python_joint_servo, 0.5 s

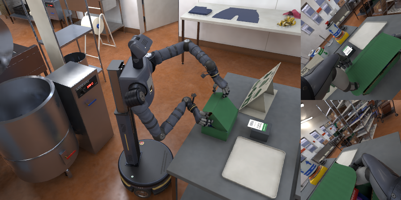R joints 22 4 -50 104 -58 -106 152, 549 -124 961, 95 -11 -29, -13 -99 -8, 0, tips 17 38 124, 22 51 124, 5 51 125, -12 55 120, -28 50 110. L joints 100 35 -99 96 80 -52 30, 597 68 1038, 1 0 -100, -81 59 -1, 60, tips 15 -9 125, 21 -84 125, 4 -84 125, -12 -85 122, -28 -87 109. Torso joints 705. Base. Camera 445 -1296 2104, -19 75 -63, 98 19 -8
right.servo_j([0.376, 0.074, -0.866, 1.814, -1.019, -1.849, 2.660])
right.gripper.move(0.000)
right.move_thumb(0.017, 0.038, 0.124)
right.move_index(0.022, 0.051, 0.124)
right.move_middle(0.005, 0.051, 0.125)
right.move_ring(-0.012, 0.055, 0.120)
right.move_little(-0.028, 0.050, 0.110)
left.servo_j([1.741, 0.618, -1.725, 1.675, 1.388, -0.912, 0.525])
left.gripper.move(0.060)
left.move_thumb(0.015, -0.009, 0.125)
left.move_index(0.021, -0.084, 0.125)
left.move_middle(0.004, -0.084, 0.125)
left.move_ring(-0.012, -0.085, 0.122)
left.move_little(-0.028, -0.087, 0.109)
torso.move(0.705)
base.move(0.000, 0.000, 0.000)

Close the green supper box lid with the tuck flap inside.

right.servo_j([0.360, 0.058, -0.855, 1.816, -1.033, -1.843, 2.646])
right.move_thumb(0.017, 0.037, 0.124)
right.move_index(0.022, 0.052, 0.125)
right.move_middle(0.006, 0.052, 0.125)
right.move_little(-0.027, 0.051, 0.110)
left.servo_j([1.736, 0.612, -1.726, 1.666, 1.398, -0.916, 0.518])
left.move_middle(0.004, -0.085, 0.125)
left.move_little(-0.028, -0.086, 0.109)
